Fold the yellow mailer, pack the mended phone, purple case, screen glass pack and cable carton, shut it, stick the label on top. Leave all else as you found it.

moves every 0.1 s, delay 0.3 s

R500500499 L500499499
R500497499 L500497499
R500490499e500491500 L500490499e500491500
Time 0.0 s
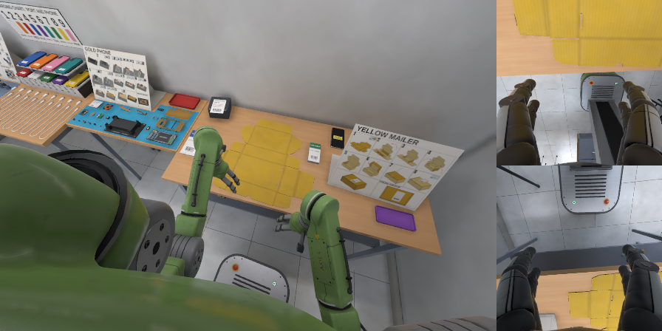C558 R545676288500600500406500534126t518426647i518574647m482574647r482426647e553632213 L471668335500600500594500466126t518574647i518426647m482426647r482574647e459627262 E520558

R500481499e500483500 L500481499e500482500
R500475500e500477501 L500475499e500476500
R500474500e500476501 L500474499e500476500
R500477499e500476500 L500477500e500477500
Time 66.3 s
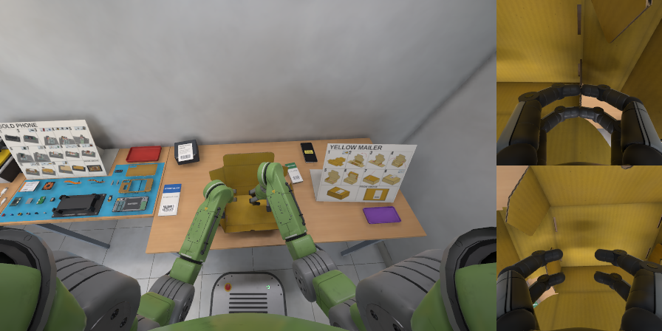C555 R519695336499600508400500494041t519470636i518527630m482527630r482473630e545640259 L474700343498592540400500495000t519508631i518495631m482495631r482506630e452643244 E500555

R523490495502500500500 L500516498496500500500
R533492491502500500500 L500517497
R536499489 L500517498t500492495i500513492
R528509491
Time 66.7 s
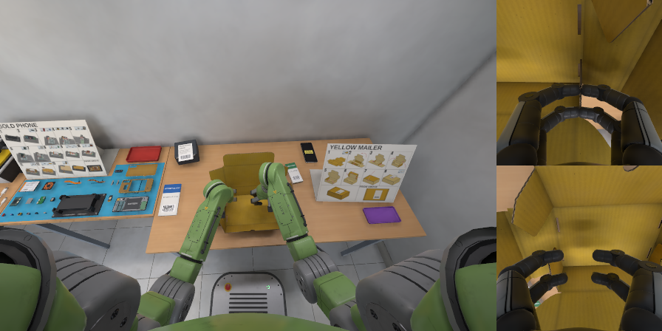C555 R522694336499600509400500494040t519471631i518527630m482527630r482473630e545640258 L474701344499592539400501495000t519508630i518495630m482495630r482506629e453643245 E500555

R516516496 L499515500
R507522500500500499500
R502524501
R500524501
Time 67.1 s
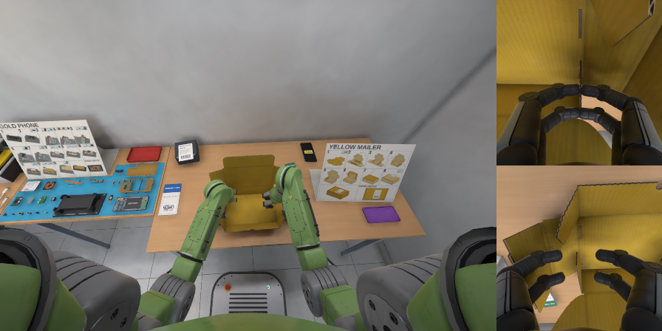C555 R534694333499599510400499494043t519470631i518530630m482529630r482470631e548640252 L474701344498592539400501494000t519508630i518494631m482495628r482506628e452643247 E500555

R500523501t500505500i500499500m500499500r500502500
R499518501t500503500i500493500m500493500r500507500
R498509502i500492500m500492500r500508500
R497503503t500503499i500496499m500496499r500504499
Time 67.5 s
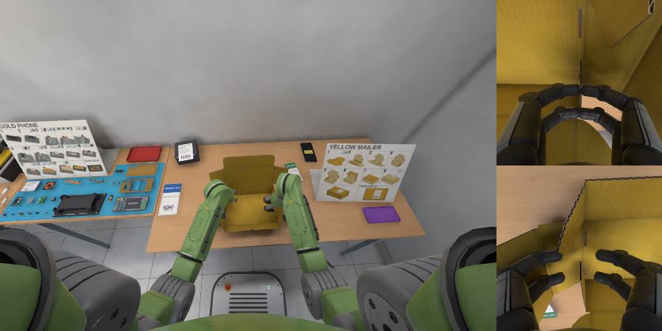C555 R535704332500599510400500494043t519470631i518530630m482529630r482470631e549642251 L474701344498592539400501494000t519508630i518494631m482495628r482506628e453643246 E500555

R497501503t500499500i500500501m500499500r500501500
R497501504t500503500i500496500m500496500r500505500
R496501505t500503501i500496501m500496501r500504501
R496501506t500505500i500495500r500505500
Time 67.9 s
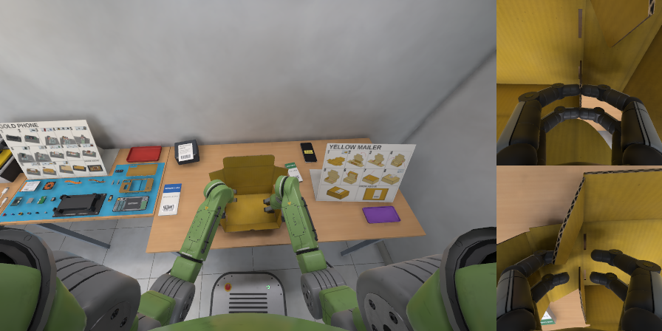C555 R534707332500599510400500494033t519475630i518524630m482523630r482477630e549643251 L474701344498592539400501494000t519508630i518494631m482495628r482506628e452643246 E500555

R496502505t500505500i500495500m500495500r500505500
R497502504t500504500i500495500m500495500r500505500
Rt500504500i500495500m500495500r500505500
R499500503t500504500i500495500m500495500r500505500
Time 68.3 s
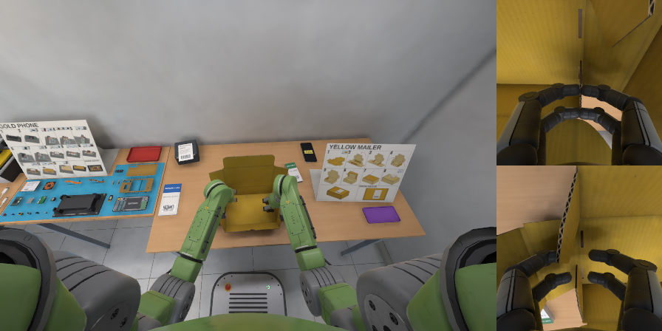C555 R533707334500599511400500494026t519478631i518520631m482519631r482481631e549643252 L474701344498592539400501494000t519508630i518494631m482495628r482506628e452643246 E500555

Rt500504500i500495500m500495500r500505500
R500501503t500504500i500495500m500495500r500505500
R500501503t500504500i500495500m500495500r500505500
R499502503t500505500i500495500m500495500r500505500
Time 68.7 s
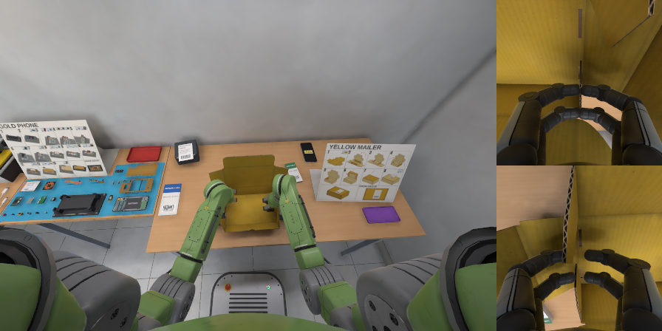C555 R532707334499599511400500494015t519483631i518514631m482513631r482487631e548643253 L474701344498592539400501494000t519508630i518494631m482495628r482506628e452643246 E500555

R499503502t500505500i500495500m500495500r500505500
Rt500505500i500495500m500499500r500501500
Rt500505500
Rt500502498i500497498m500496498r500505497
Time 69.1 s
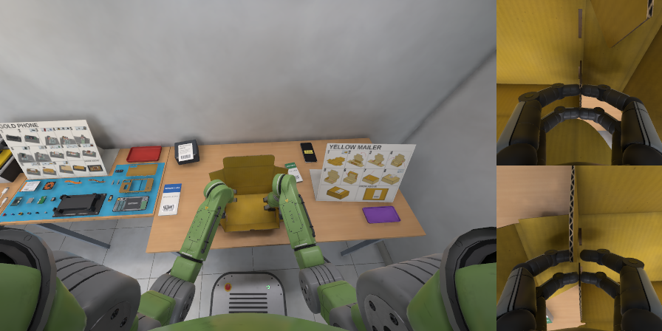C555 R532707335499599511400500494004t519488631i518508631m482508631r482492631e548643254 L474701344498592539400501494000t519508630i518494631m482495628r482506628e452643246 E500555

Rt500504496i500492494m500490494r500510494
Rt500506494i500488491m500486491r500514491 L500501502500500500500
Rm500487492r500513492
Ri500490494
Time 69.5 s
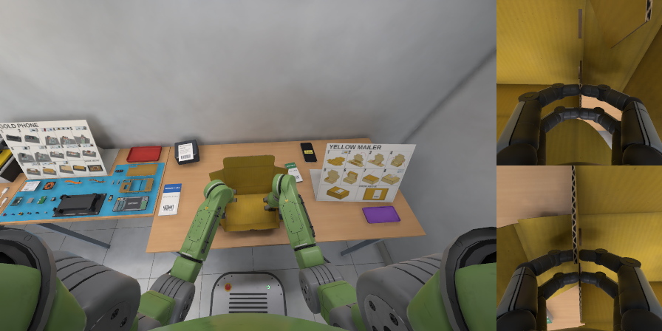C555 R532708335499599511400500494000t519491631i518506631m482508631r482493631e548643254 L474701344498592539400501494000t519508630i518494631m482495628r482506628e452643246 E500555

hold
hold
hold
L500499499500500500500
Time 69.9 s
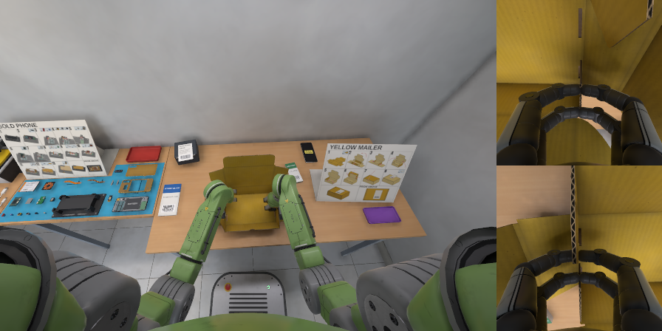C555 R532708334499599511400500494000t519491630i518505629m482507630r482493630e549643252 L474701343498592540400501494000t519508630i518495631m482495630r482505629e453643244 E500555

R500501499 Lm500512493r500488494
Lm500511493r500490494
hold
Lt500492495m500510493
